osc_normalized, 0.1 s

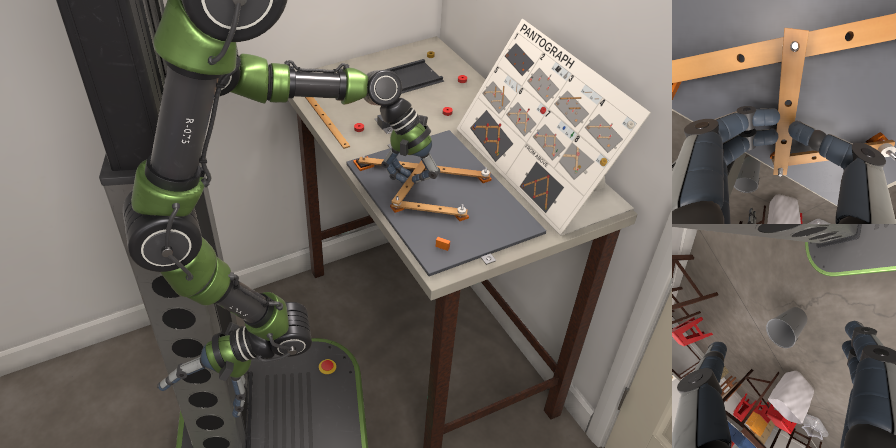R -82 -238 718, -52 -11 -85, 85 -6 -52, 126, tips 0 -75 146, 12 74 147, -12 74 147. L 367 204 834, 1 0 -100, 84 -54 1, 9, tips 0 13 129, 12 -12 131, -12 -12 130. Base. Camera 170 -1014 1869, 2 73 -69, 100 -6 -4

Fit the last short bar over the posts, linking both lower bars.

[0.000, 0.000, 0.000, 0.000, 0.000, 0.000, -1.00, 0.000, 0.000, 0.000, 0.000, 0.000, 0.000, 0.000, 0.000, 0.000, 0.000, 0.000, 0.000, 0.000, 0.000, 0.000, 0.81, 0.000, 0.006, 0.000, 0.000, -0.013, 0.000, 0.000, -0.013, 0.000, 0.000, 0.000, 0.000]
